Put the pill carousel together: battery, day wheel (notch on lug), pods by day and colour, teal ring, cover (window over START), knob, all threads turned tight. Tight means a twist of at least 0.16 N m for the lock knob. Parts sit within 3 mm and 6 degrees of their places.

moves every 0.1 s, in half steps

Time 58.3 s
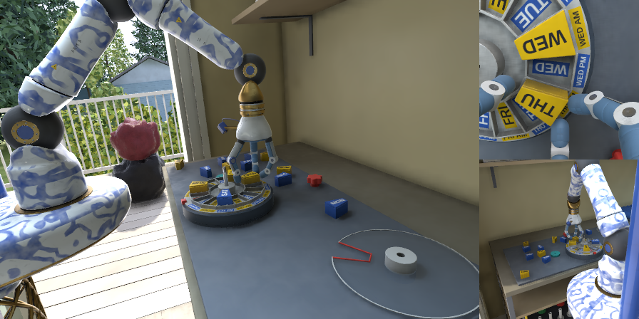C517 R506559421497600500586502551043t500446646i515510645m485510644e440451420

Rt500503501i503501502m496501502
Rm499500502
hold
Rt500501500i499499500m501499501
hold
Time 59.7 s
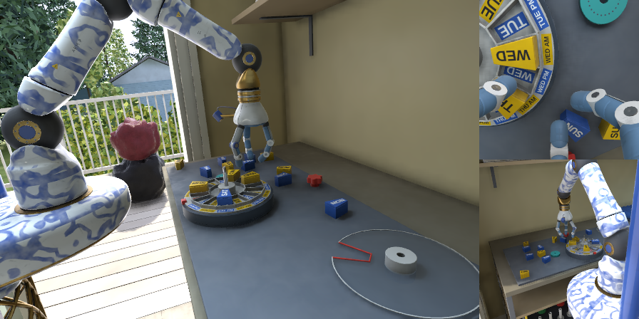C517 R506552437497600499566502575047t500447647i518511646m482511647e437449423

R497504606500442498500
R498506608500442498500
R498512608500440498500
R498518608502440498500
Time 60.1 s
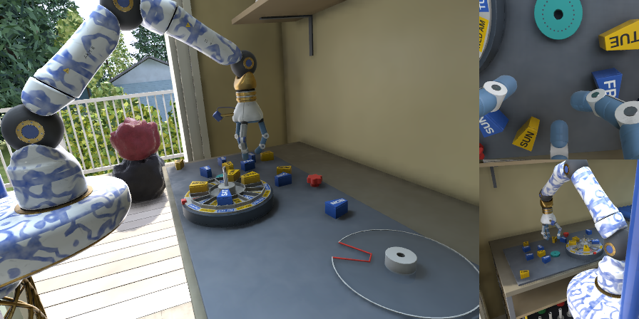C517 R505554458499600498531502595047t500447647i518511646m482511647e438453431

R497520606502442498500
R498520608502442498500
R498520606502442498500
R497520604502442498500
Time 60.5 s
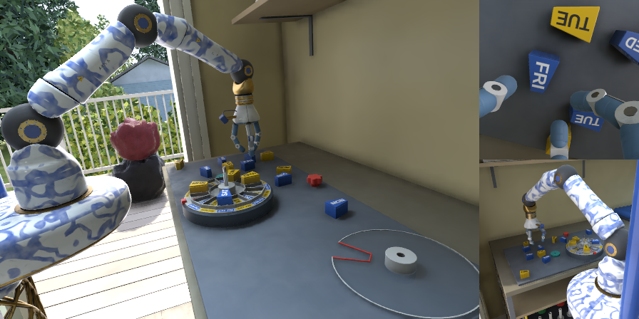C517 R504559482499600499486501599047t500447647i518511646m482511647e442462441

R497516596502446498500
R498510571500462498500
R498506545500476498500
R499502520502488500500
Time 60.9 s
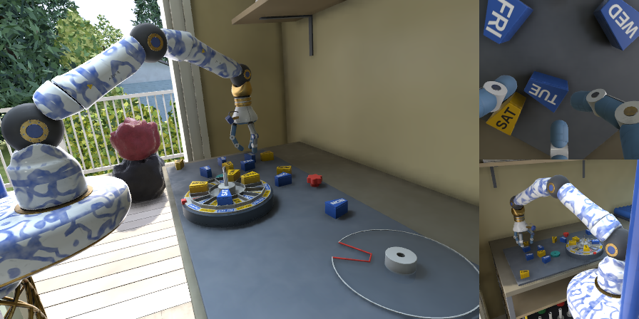C517 R503562498500600499456501590047t500447647i518511646m482511647e445472448

hold
hold
hold
R500510500
